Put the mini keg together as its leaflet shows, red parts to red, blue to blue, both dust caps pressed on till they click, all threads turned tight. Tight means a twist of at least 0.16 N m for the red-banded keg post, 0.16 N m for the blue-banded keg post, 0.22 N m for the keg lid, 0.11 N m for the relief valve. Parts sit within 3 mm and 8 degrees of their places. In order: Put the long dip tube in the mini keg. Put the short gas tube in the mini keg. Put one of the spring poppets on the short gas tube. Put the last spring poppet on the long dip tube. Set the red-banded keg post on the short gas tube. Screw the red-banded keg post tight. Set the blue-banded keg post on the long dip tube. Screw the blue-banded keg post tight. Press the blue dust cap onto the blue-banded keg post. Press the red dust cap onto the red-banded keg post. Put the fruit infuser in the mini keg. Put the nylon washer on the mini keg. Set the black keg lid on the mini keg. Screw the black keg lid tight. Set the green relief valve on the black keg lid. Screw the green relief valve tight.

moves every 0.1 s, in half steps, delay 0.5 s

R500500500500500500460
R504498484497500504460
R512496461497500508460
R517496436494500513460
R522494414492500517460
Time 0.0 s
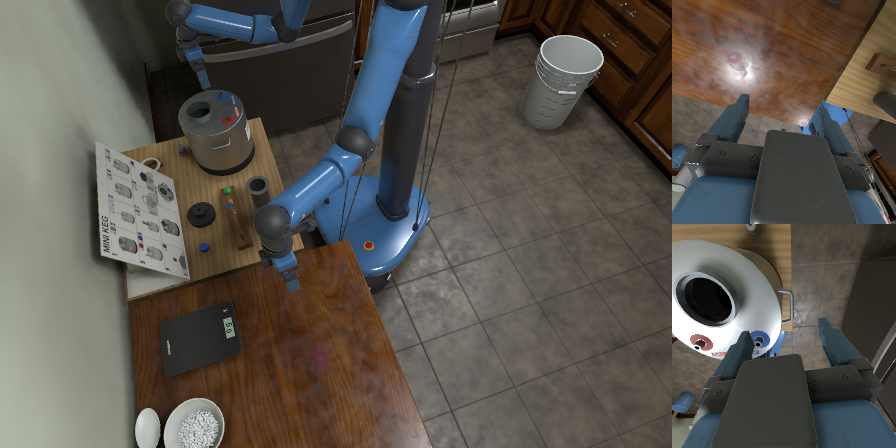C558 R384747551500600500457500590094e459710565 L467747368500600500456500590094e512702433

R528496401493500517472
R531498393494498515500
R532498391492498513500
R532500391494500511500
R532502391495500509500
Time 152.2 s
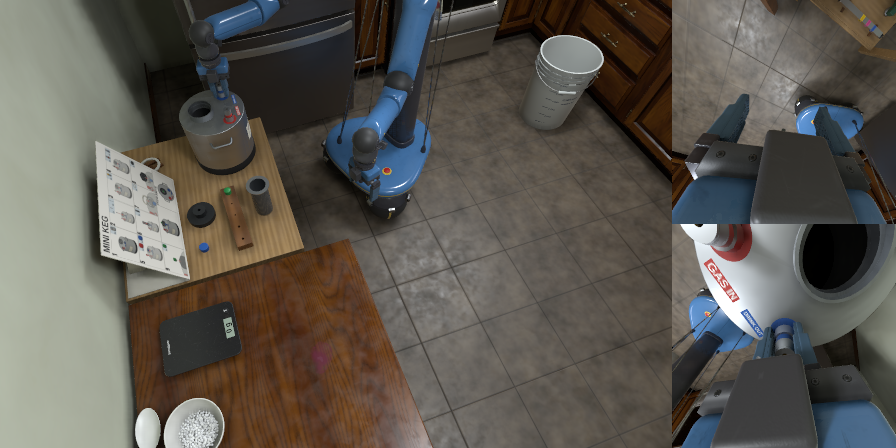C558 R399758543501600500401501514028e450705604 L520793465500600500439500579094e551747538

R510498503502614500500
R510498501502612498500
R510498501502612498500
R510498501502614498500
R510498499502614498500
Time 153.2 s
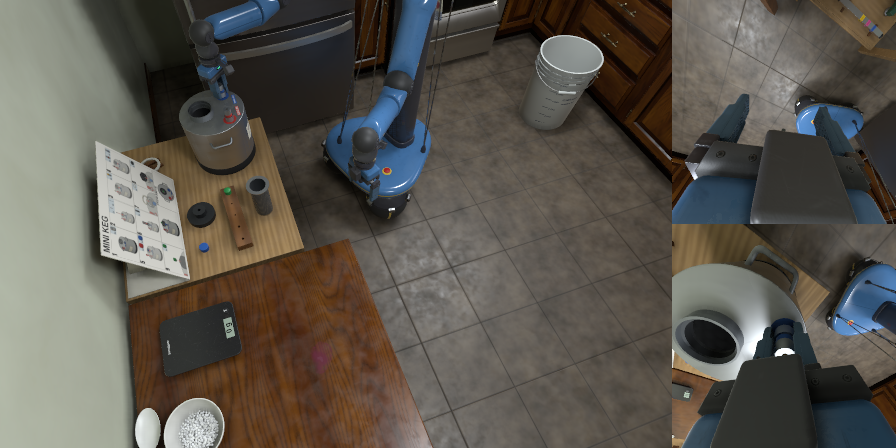C558 R399758544500600500565500576028e450706605 L520792465500600500439500579094e550747538

R505498495500602500500
R505498495500562500500
hold
R503498496500504500500
hold
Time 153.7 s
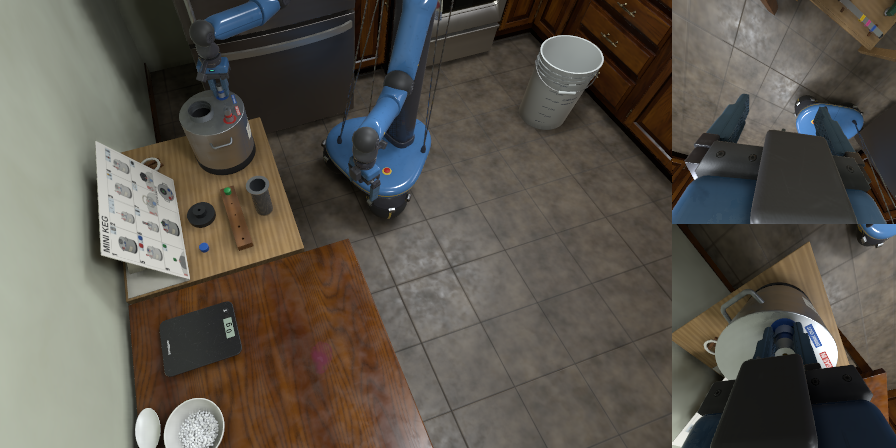C558 R399758544500600501598500480028e450706605 L520792465500600500439500579094e551747538

hold
R500500500
hold
hold
hold
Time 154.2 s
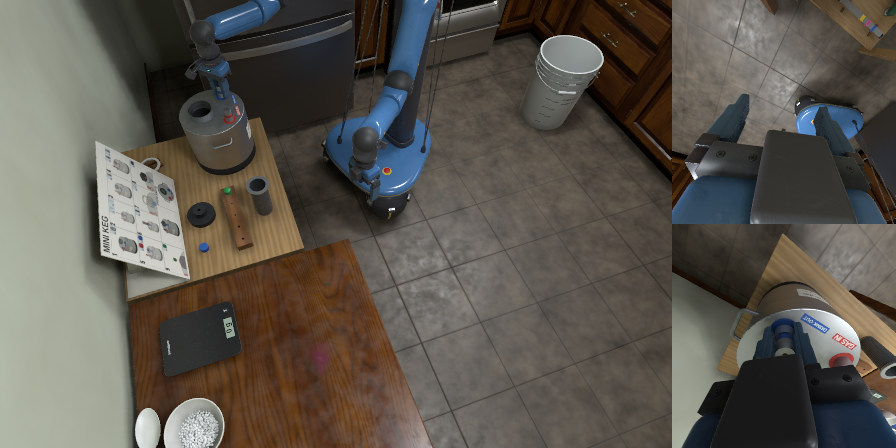C558 R399758544500600501589500454028e450706605 L520792465500600500439500579094e551747538

R500500500
hold
hold
hold
R500500500500500500510
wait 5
R500498502500498500500
R502498500500466500500
R505498497500420500500
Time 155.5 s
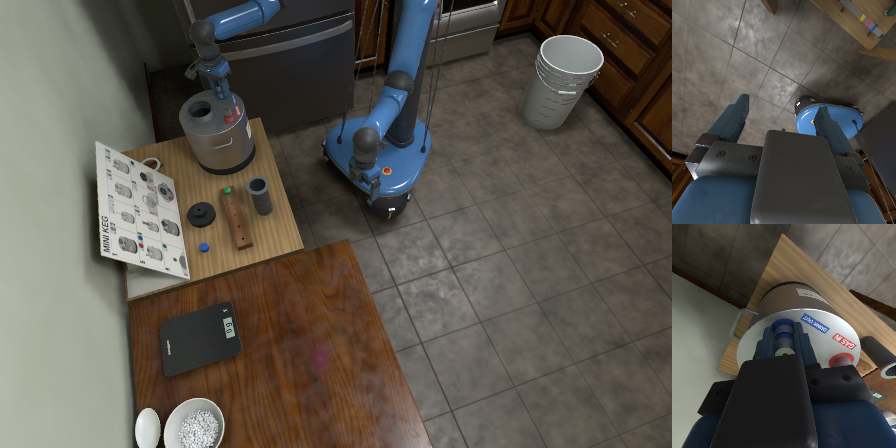C558 R399758544500600501589500454036e450706605 L520792465500600500439500579094e551747538

R503498496500396500500
R500498498500390498500
R500500500500388498500
R500500500498388500500
R500500500498388500500
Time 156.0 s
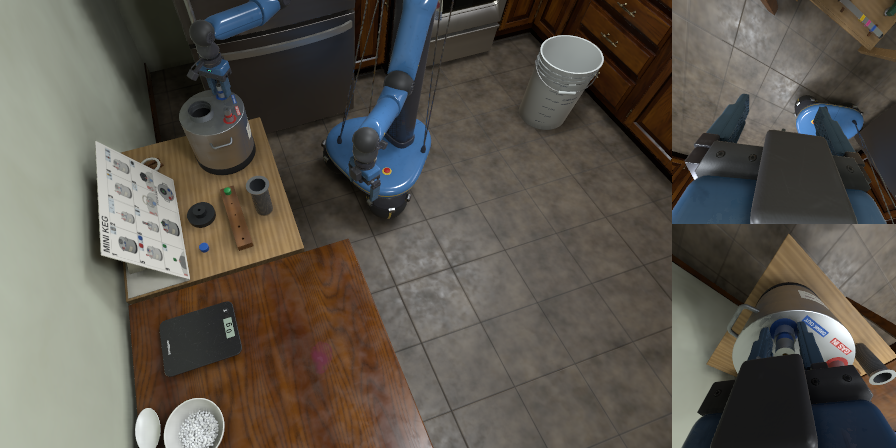C558 R400758544500600501598500482038e451706604 L520792465500600500439500579094e551747538

R500498502500388498500
R500498502500388498500
R502500500498388500500
R502500500498388500500
R500500500500388500500
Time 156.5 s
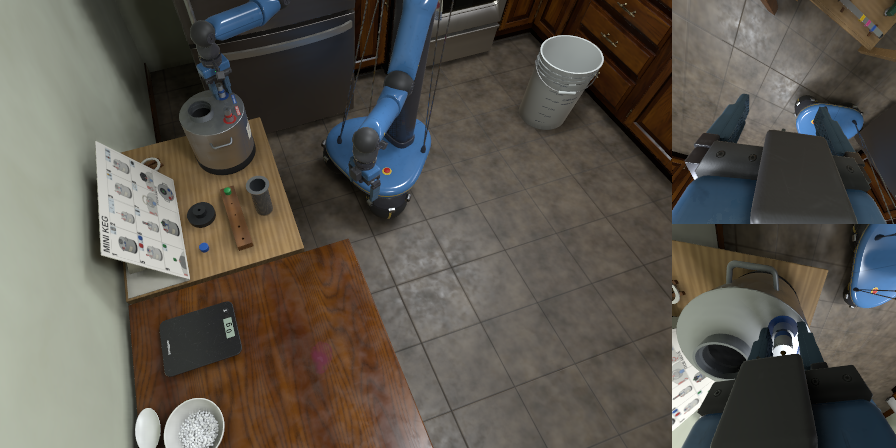C558 R400758543500600500564500577038e451706604 L520792465500600500439500579094e551747538

R500498500500388498500
R502498500500388498500
R500498500500388500500
R500500500500388500500
R500500500500388500500
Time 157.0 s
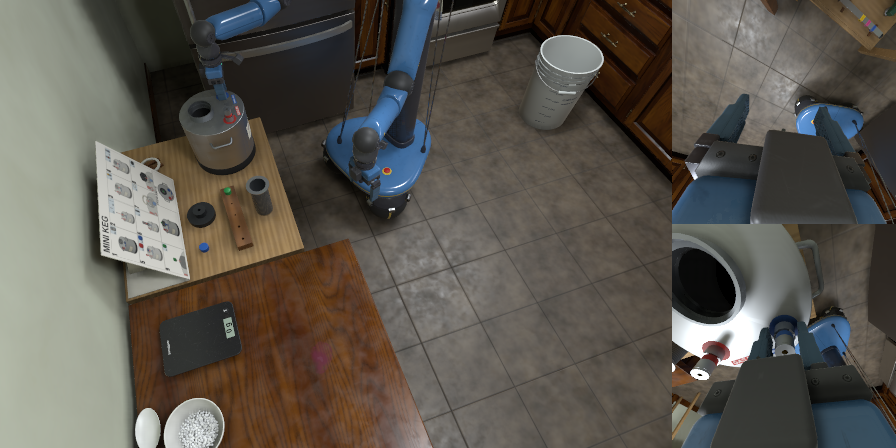C558 R400758543500600500463500593038e450706604 L520792465500600500439500579094e551747538

R500500502498388500500
R500498502498388500500
R500498500500390500500
R502500500500390500500
R502500500500390500462
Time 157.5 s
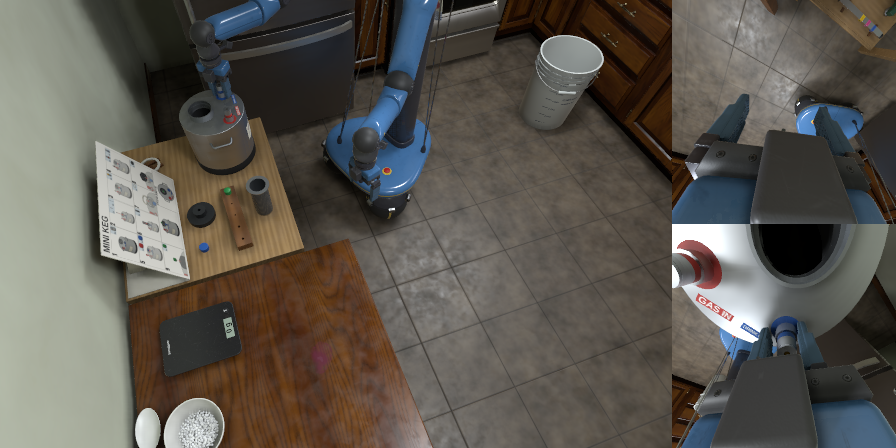C558 R400758543500600501401500512038e450705604 L520792465500600500439500579094e551747538

R500500500500422500500
R500498500500468500500
hold
hold
R502498502500534500500
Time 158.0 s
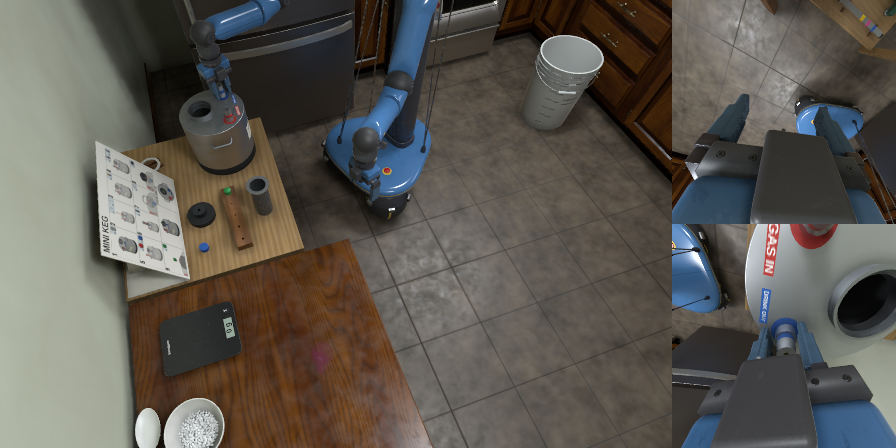C558 R400758543500600501441501419038e451706604 L520792465500600500439500579094e551747538

R502498502500580500500
R502498502500606500500
R502498502502614500500
R501498504502614500500
R503498505500614500500
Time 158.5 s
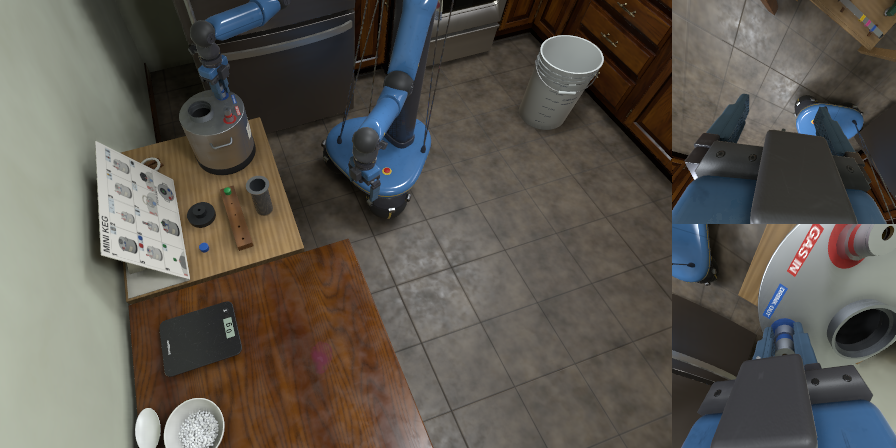C558 R400758543500600500445500417028e451706604 L520792465500600500439500579094e551747538

R503498505502614500500
R505498505502614500500
R505498505502614500500
R507498505502614500500
R508498503502614500500
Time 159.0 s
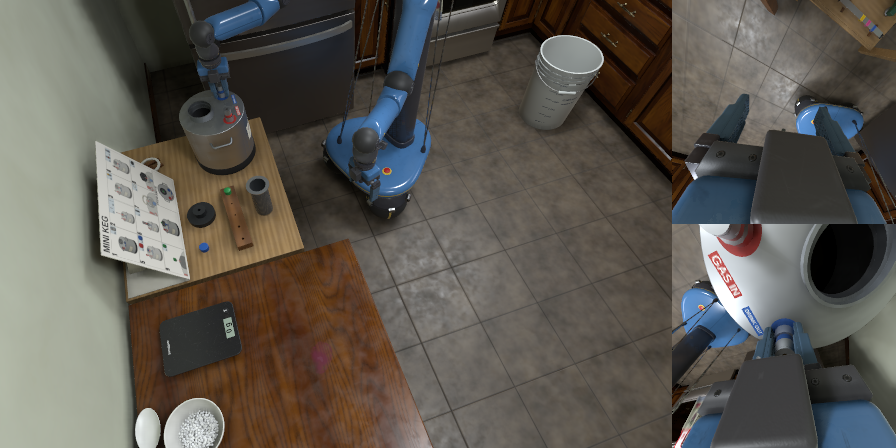C558 R399758543500600500400500505028e450705604 L520793465500600500439500579094e551747538

R510498503502612500500
R510498503502612500500
R510498501502614498500
R510498501502614498500
R510498499502614498500
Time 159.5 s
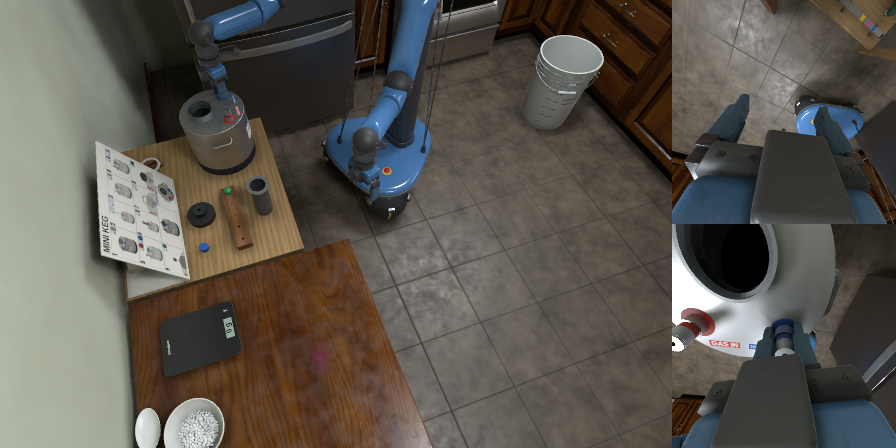C558 R399758543500600500457500590028e450705604 L520792465500600500439500579094e550747538

R510498499502612498500
R508498497502612498500
R508498497502614498500
R507498497500614500500
R507498495500614500500
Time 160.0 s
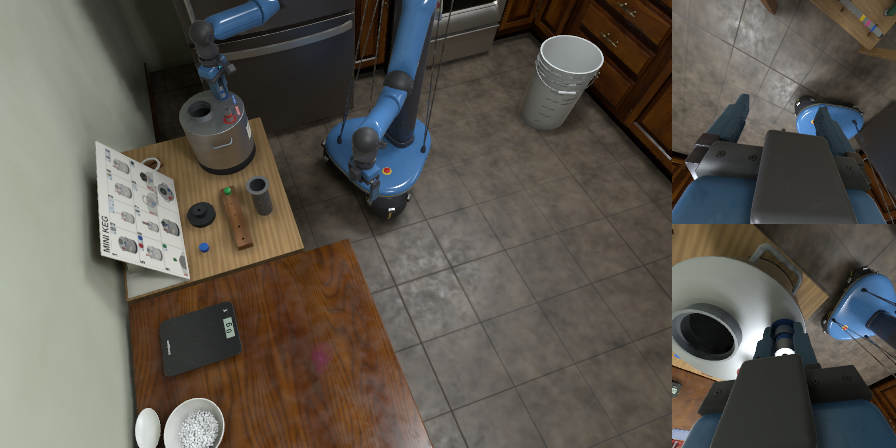C558 R399758544500600500559500581028e450706605 L520792465500600500439500579094e550747538

R505498495500612500500
R505498495500580500500
R503498494500534500500
hold
hold
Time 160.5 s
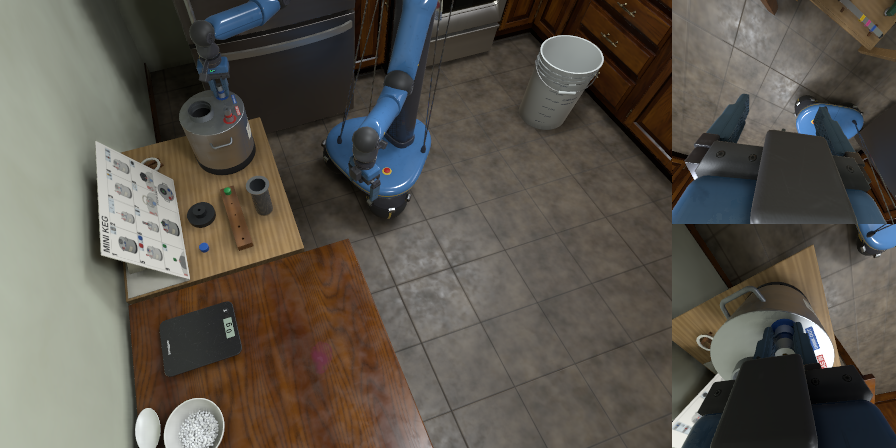C558 R399759544500600501599500488028e450706605 L520792465500600500439500579094e551747538

R500500498
hold
hold
hold
R500500500
hold
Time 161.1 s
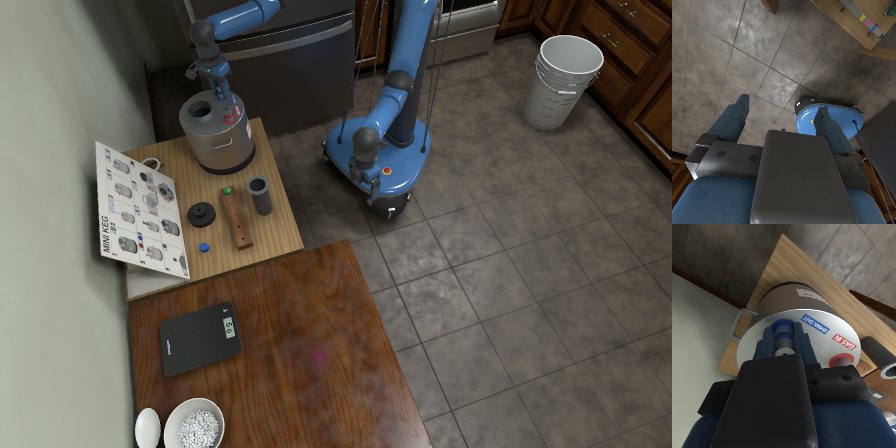C558 R399759544500600501589500454028e450706605 L520792465500600500439500579094e551747538

hold
hold
R500500500500500500510
hold
hold
hold
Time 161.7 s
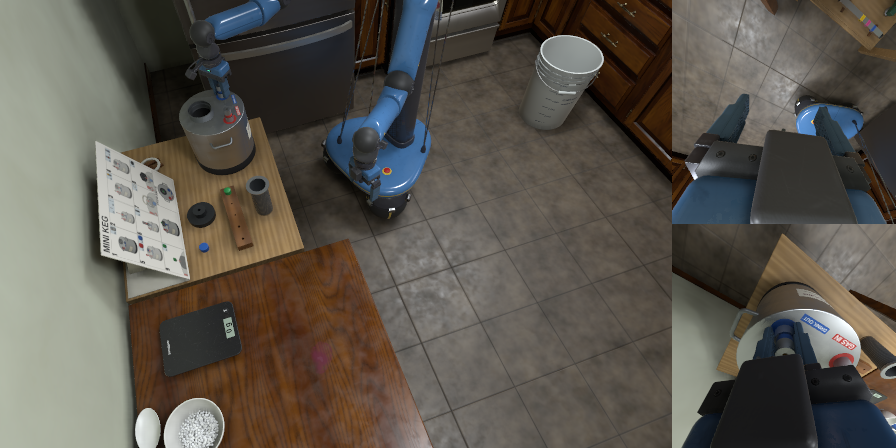C558 R399759544500600501589500454028e450706605 L521792465500600500439500579094e551747538

R500500500500498500500
R502498498500462500500
R503498496500418500500
R503498496500396500500
R502498498500390500500
R500498500498390498500
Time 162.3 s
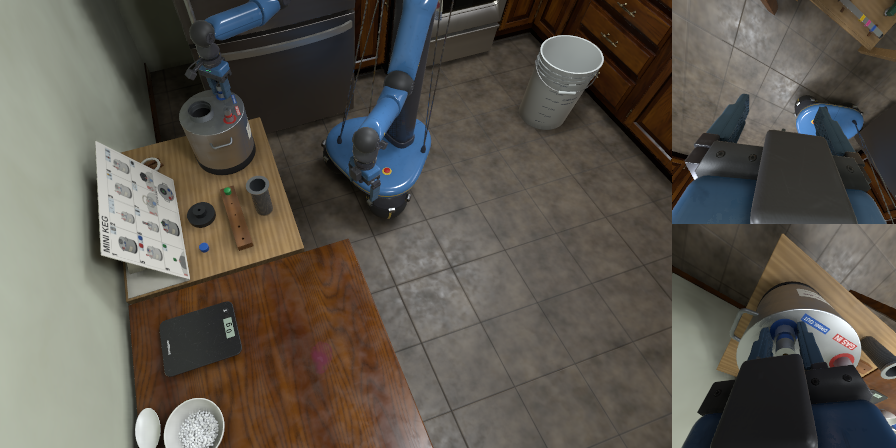C558 R399759544501600501589500454038e450706605 L520792465500600500439500579094e551747538

R500500502498390498500
R500500502500388500500
R500500500500388500500
R500498500500390498500
R500498500500390498500
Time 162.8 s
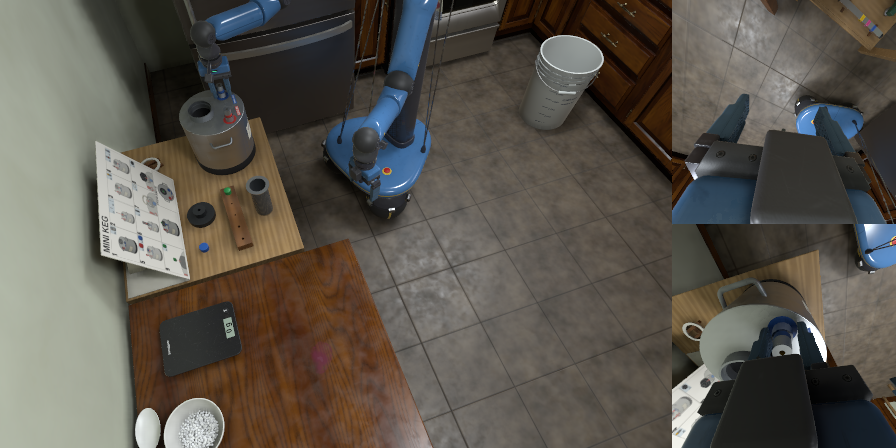C558 R400758543500600501590499544038e450706604 L520792465500600500439500579094e551747538

R502500500498390500500
R500500500498390500500
R500500502500390500500
R500498502500390500500
R502500500500390498500
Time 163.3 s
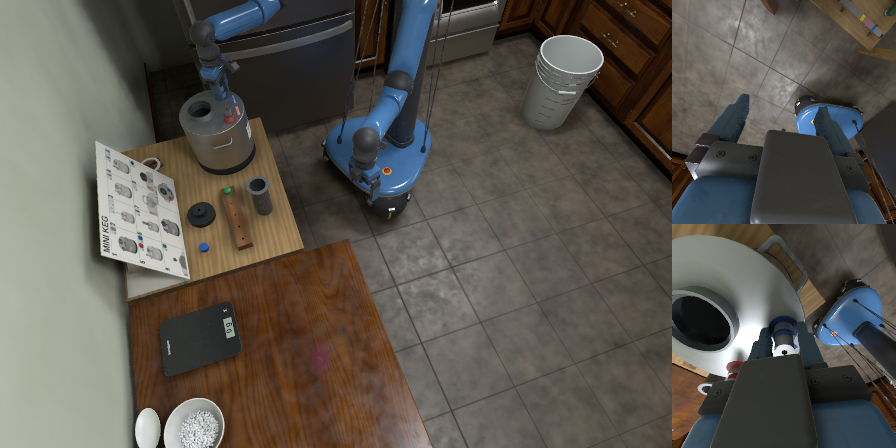C558 R400758543501600501505499600038e450705604 L520792465500600500439500579094e551747538

R500498500500390498500
R500498500500390500500
R500500500498390500500
R502500500498388500500
R500498502500390500500
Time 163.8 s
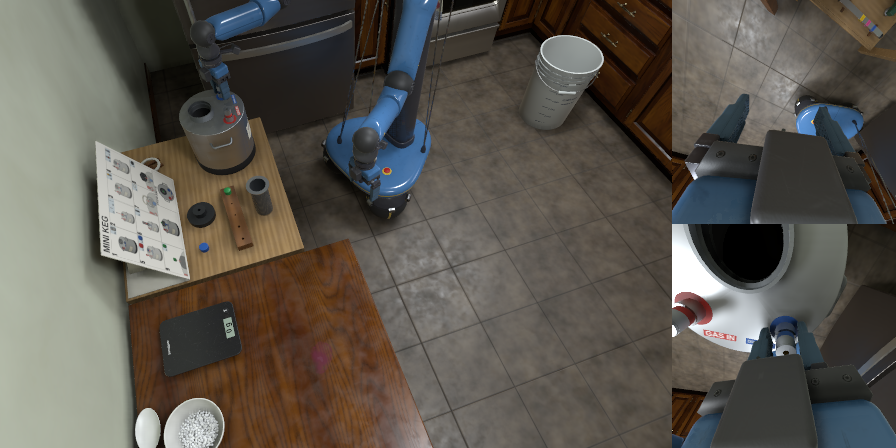C558 R400759543501600501416500554038e450706604 L520792465500600500439500579094e551747538

R500500500500390500500
R500500500500390500500
R502500500500390500500
R502498500500388498500
R500498500500388498500
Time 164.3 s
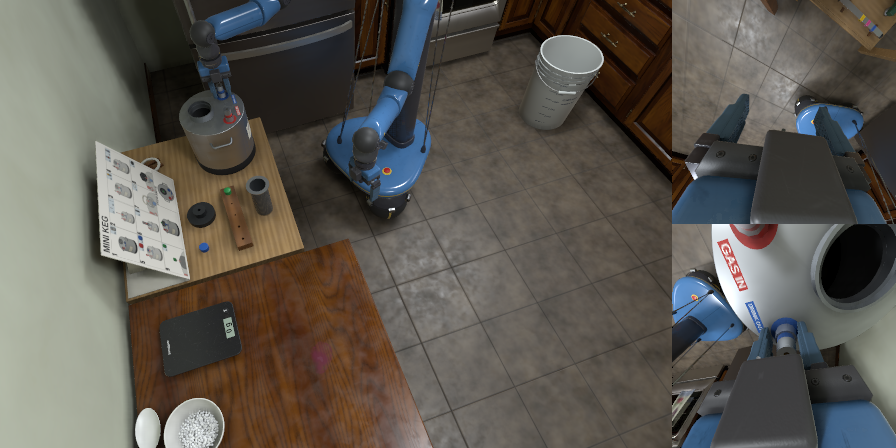C558 R400758543500600501412501453038e450706604 L520792465500600500439500579094e551747538

R498498502498394500500
R500500502498428500500
R500500500500472500500
hold
hold
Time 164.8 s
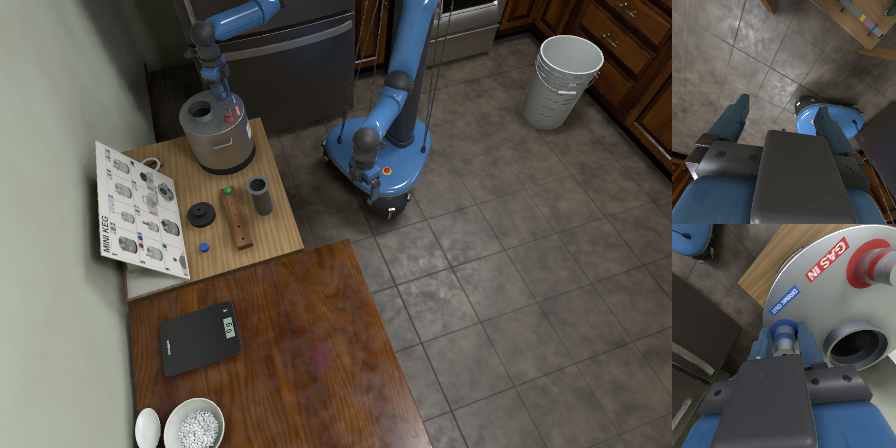C558 R400758543501600501498501400038e450705604 L520792465500600500439500579094e551747538

hold
hold
R502500502
hold
hold
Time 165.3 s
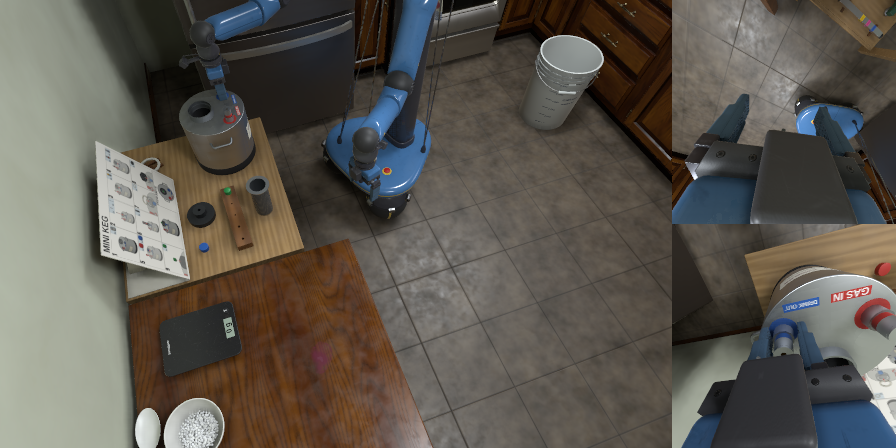C558 R400758543500600501530501405038e450705604 L520792465500600500439500579094e551747538

hold
R500500500500500500462
hold
hold
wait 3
R502498498500516500500
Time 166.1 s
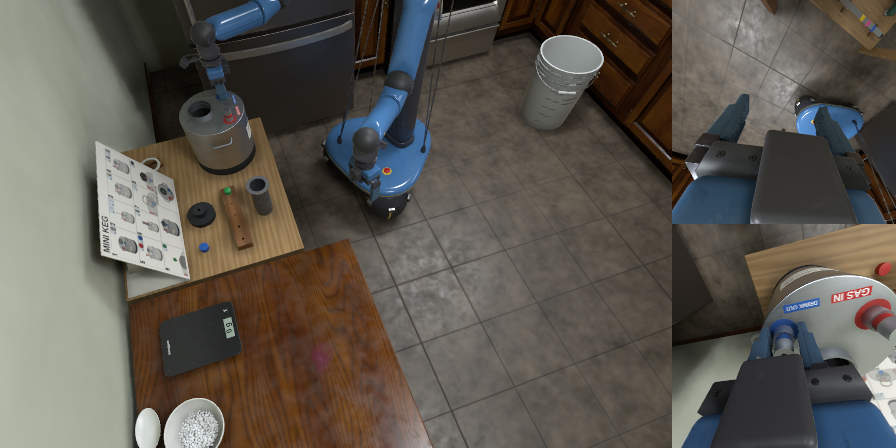C558 R400759543500600501530501405038e450706604 L520792465500600500439500579094e551747538

R502498498500560500500
R502498498500596500500
R502498500500610502500
R502498500500610502500
R502498500502610500500
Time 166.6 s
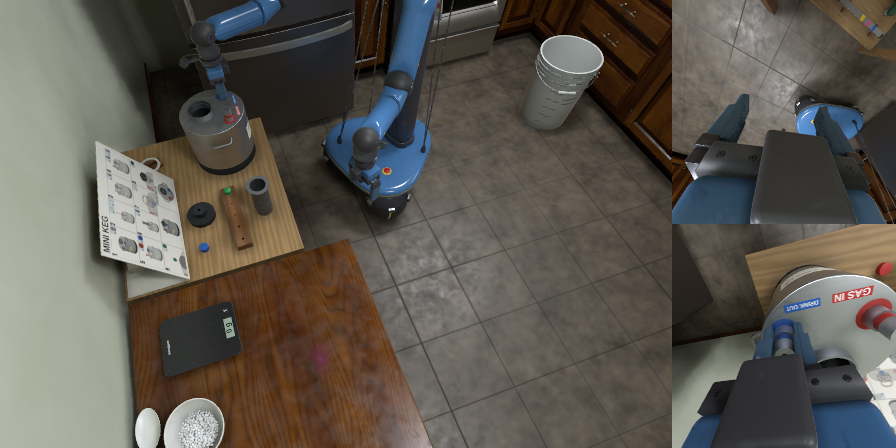C558 R400759543500600501525501403028e450706604 L520792465500600500439500579094e551747538

R502498502502610500500
R502498502502612500500
R504498503502612500500
R503498505502610500500
R505498505502610500500
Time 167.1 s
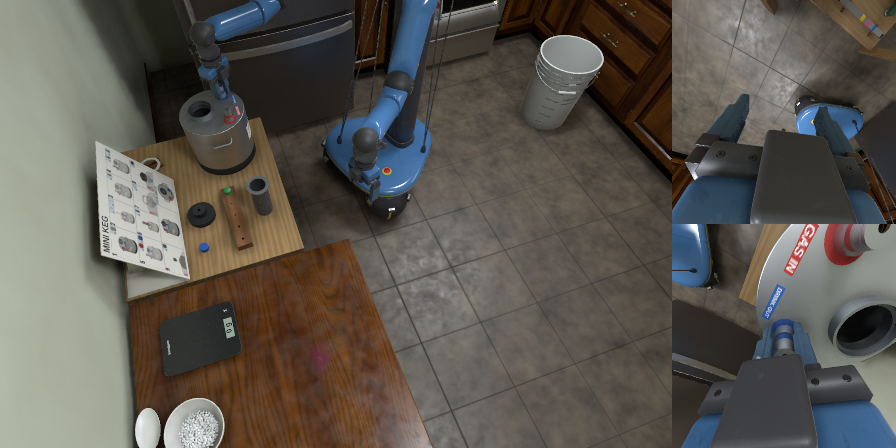C558 R400759543501600500432501426028e450706604 L520792465500600500439500579094e551747538

R505498505502610500500
R507498505502610500500
R508498503502610500500
R510498503502610498500
R510498503502610498500
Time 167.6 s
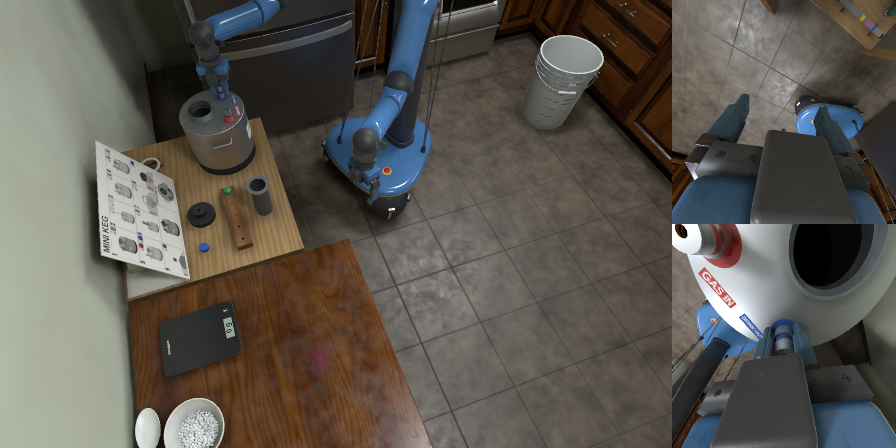C558 R399759543500600500403500523028e450706604 L520792465500600500439500579094e551747538

R510498503502610498500
R510498501502610498500
R510498501502610498500
R510498499502610498500
R510498499502610498500
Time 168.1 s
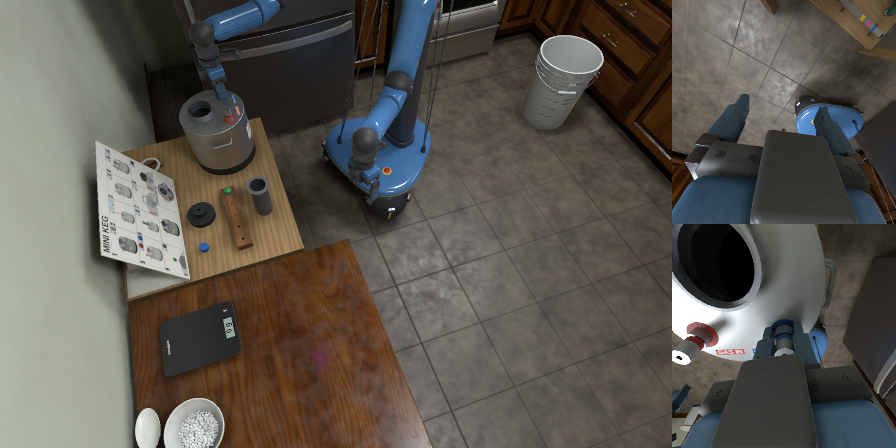C558 R399759543500600500472500596028e450706605 L520792465500600500439500579094e550747538

R510498497502610498500
R508498497502610498500
R508498497500610498500
R508498497500610500500
R507498495500610500500
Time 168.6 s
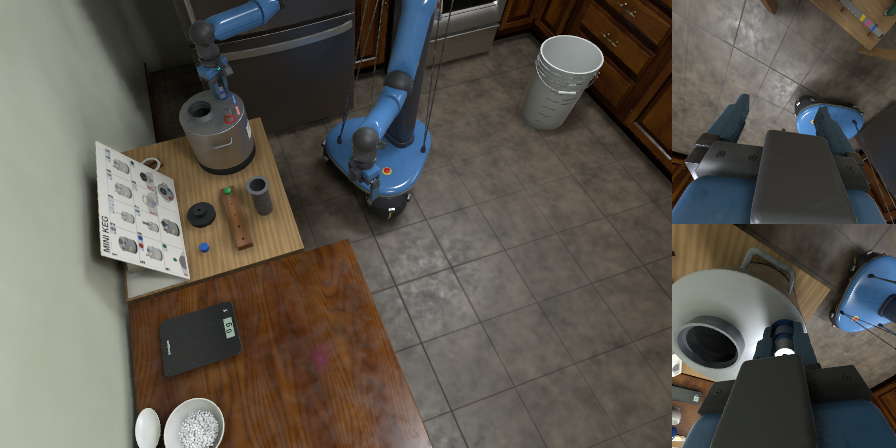C558 R399759544500600500570500571028e450706605 L520792465500600500439500579094e550747538

R507498495500592500500
R505498495500550500500
hold
hold
R502500498500500500500
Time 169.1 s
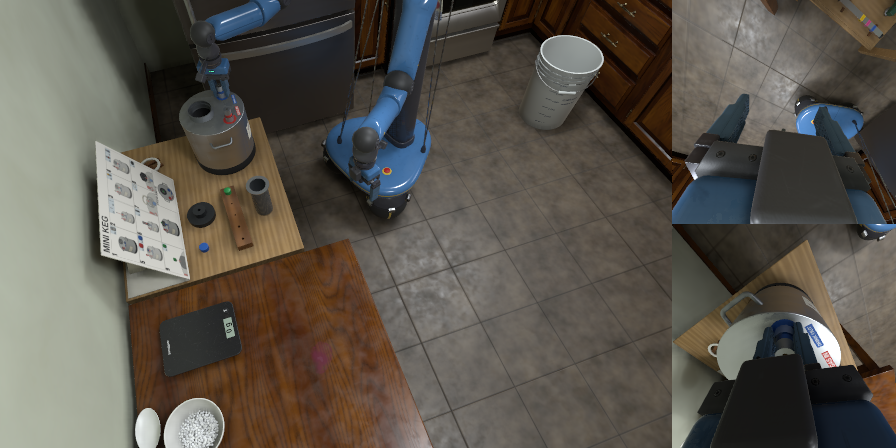C558 R399759544500600501597500474028e451706605 L520792465500600500439500579094e551747538

hold
hold
hold
R502500498500498500510
hold
hold
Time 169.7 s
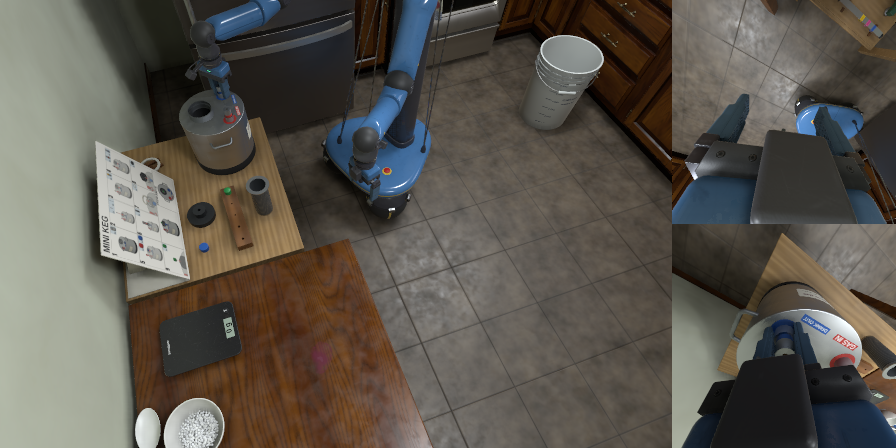C558 R399759544500600501588500453028e450706605 L520792465500600500439500579094e551747538

hold
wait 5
R500498500500470500500
R500498498500424500500
R502498498500396498500
R502498498500390498500
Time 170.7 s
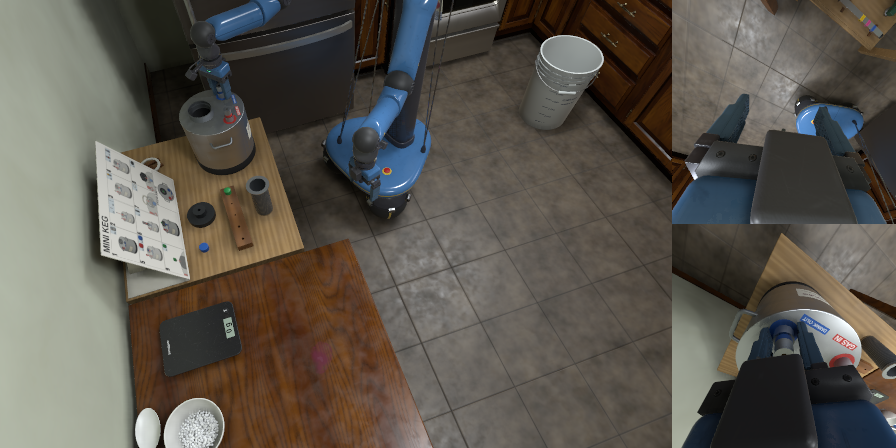C558 R400759543500600501588500453038e451706605 L520792465500600500439500579094e551747538

R500500500498390500500
R500500500498390500500
R500500502500390498500
R500498502500390498500
R500498502500390500500
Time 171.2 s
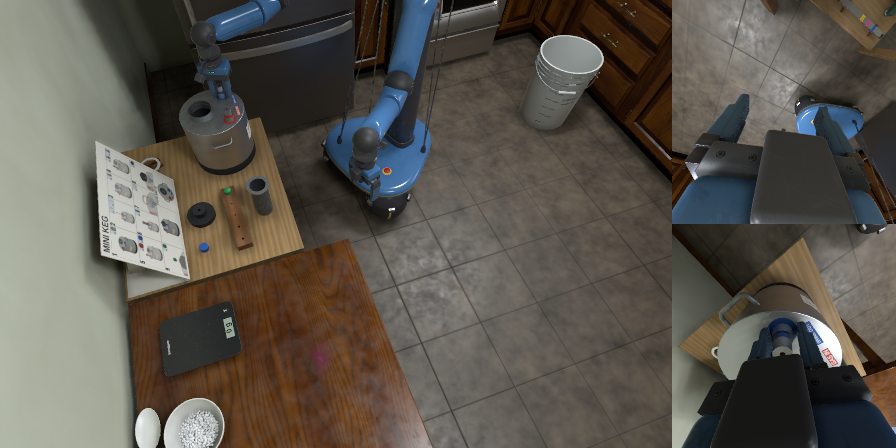C558 R400759543501600501599499510038e450705604 L520792465500600500439500579094e551747538

R502500500498390500500
R502500500500390498500
R500500500500388500500
R500498500498388500500
R502500500500390498500
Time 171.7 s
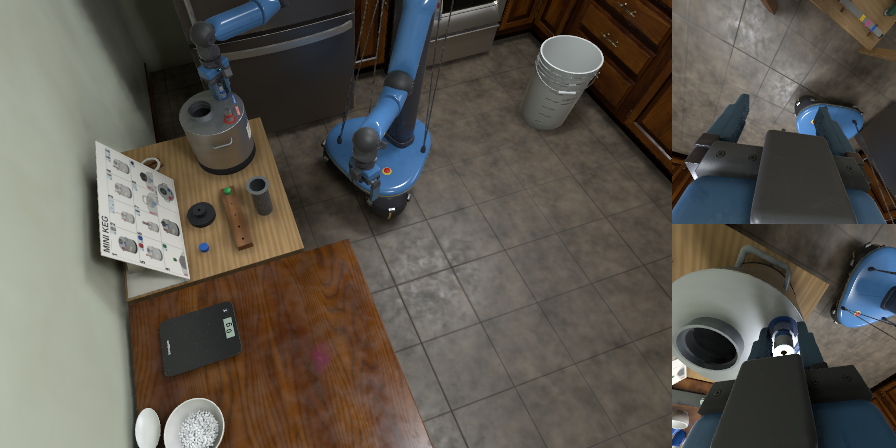C558 R400759543501600501540499592038e450706604 L520792465500600500439500579094e551747538

R500498500500390500500
R500498500500390500500
R500500502500390500500
R500500500500390498500
R500500500500390498500
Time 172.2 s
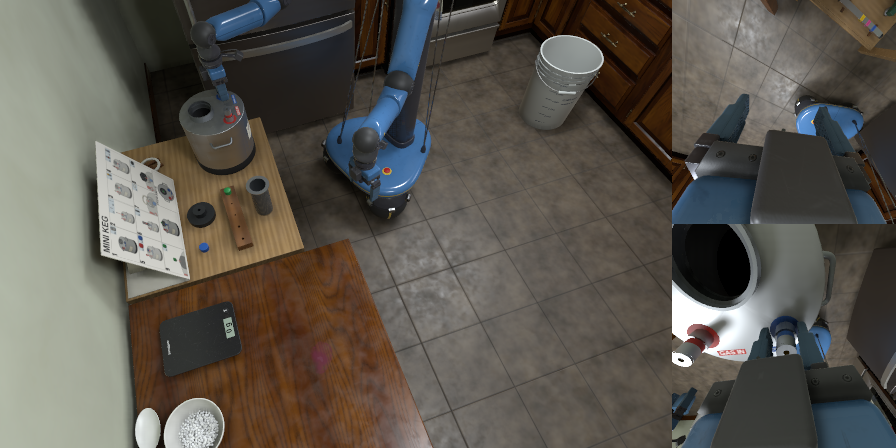C558 R400759543500600500440500580038e450706604 L520792465500600500439500579094e551747538

R500498500498390500500
R500498502498390500500
R502500502500390500500
R502500500500390500500
R500500500500390500500
